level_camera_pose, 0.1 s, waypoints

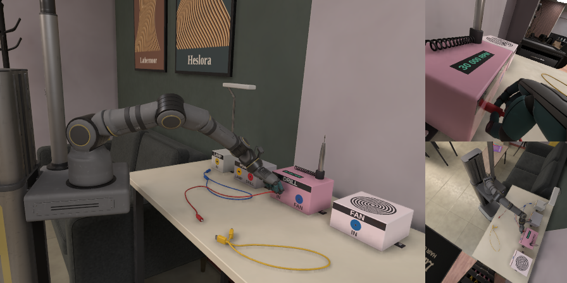R 252 425 1019, 40 88 26, 55 0 -84, 1, tips 13 30 89, 15 49 92, 5 38 53. Base. Camera 460, 1 23 97, 100 -4 0
R563606505540588526555500416001t500500500i500500500m500500500 B500500500

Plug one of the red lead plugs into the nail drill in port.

R564606507540587527556500417000t505518489i505479485
